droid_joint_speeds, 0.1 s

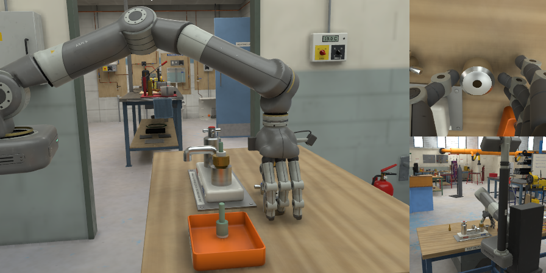R joints -3 63 -48 71 25 77 29, 688 -266 37, 0 0 -100, -15 -99 0, 65, tips 0 -44 175, 30 71 184, 0 45 178, -30 63 184. Torso joints 791. Camera 304 -1018 349, 27 95 -19, 96 -28 -3

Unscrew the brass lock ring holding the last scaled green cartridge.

[-0.03, -0.12, -0.06, 0.00, -0.11, 0.15, 0.06, 0.57, 0.000, 0.000, 0.000, 0.000, -0.060, 0.005, 0.000, 0.000, 0.000, 0.000, -0.061, -0.002, 0.002]
